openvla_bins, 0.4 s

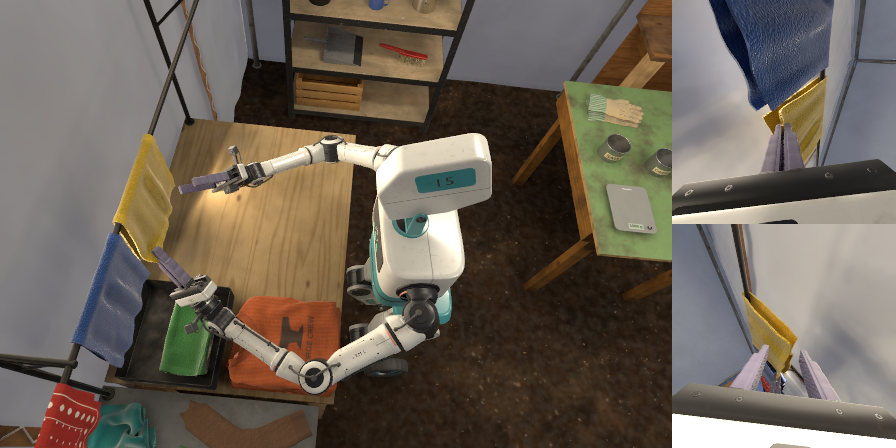R -414 -109 1273, -56 23 -80, -75 27 60, 56. L -456 72 1137, -55 -75 -37, 76 -27 -59, 3. Base. Camera 2304, 6 -45 -89

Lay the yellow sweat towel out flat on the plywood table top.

128 128 128 128 128 128 112 136 128 126 129 138 123 0 128 128 128
